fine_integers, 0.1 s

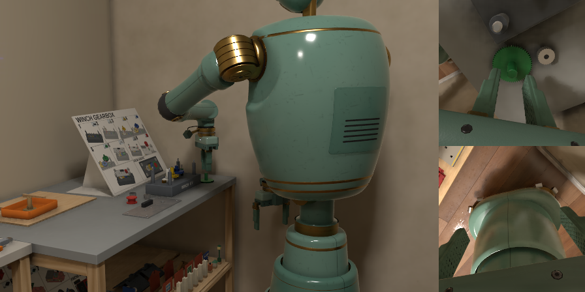R 282 -39 683, 0 0 -100, 0 -100 0, 110. L 521 94 856, 0 0 -100, 100 -6 0, 28. Base. Camera -1004 871 1202, 87 -47 -15, -48 -88 0
28246,-3905,68272,31414,0,-8,11000,52068,9378,85623,22848,21544,-51,2789,0,0,0

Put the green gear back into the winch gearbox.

28240,-3913,68270,31415,0,-3,11000,52151,9469,84675,22845,21533,-49,2789,4,-10,1
